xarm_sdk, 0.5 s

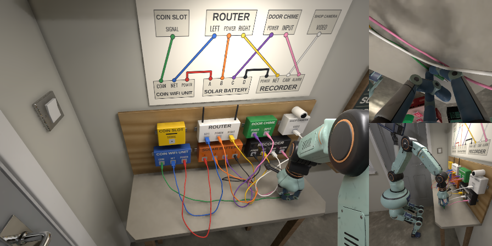R 425 -268 776, 1 -5 -100, 14 -99 5, 12, tips 0 28 101, 7 2 144, -7 1 145. Base. Head -8 34. Camera 69 198 1428, 82 -11 -56, -13 -99 0
arm.set_servo_cartesian([424.5, -267.6, 776.2, 177.4, -0.1, 8.3])
arm.set_gripper_position(69)
arm.move_thumb(0.0, 27.7, 100.5)
arm.move_index(6.6, 1.5, 144.2)
arm.move_middle(-6.8, 1.0, 144.5)
base.move(0.0, 0.0, 0.0)
head.move(-7.5, 34.1)

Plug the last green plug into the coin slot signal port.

arm.set_servo_cartesian([369.8, -256.6, 808.0, 177.3, -0.3, 8.8])
arm.set_gripper_position(114)
arm.move_thumb(0.0, 27.3, 99.9)
arm.move_index(-12.3, -0.1, 132.5)
arm.move_middle(13.3, 1.0, 132.8)
